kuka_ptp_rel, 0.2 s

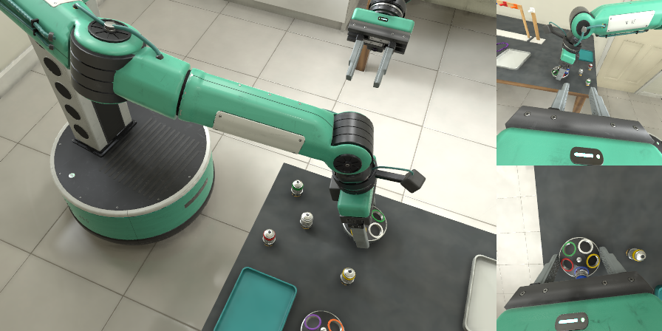R joints 86 15 -106 37 -80 58 6, 873 -206 829, 30 9 -95, 26 -96 -1, 80. L joints 70 23 -66 68 -61 51 -58, 759 -16 972, 14 -90 -41, -99 -16 0, 40. Torso joints 584. Camera 912 -669 1548, -32 51 -80, 85 52 0

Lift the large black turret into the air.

R: PTP_REL {A1 2.06, A2 0.36, A3 -0.19, A4 1.32, A5 0.60, A6 3.94, A7 4.42}
R: GRIP(69.5)
L: PTP_REL {A1 1.16, A2 -0.94, A3 -4.85, A4 3.60, A5 -3.88, A6 -8.80, A7 8.04}
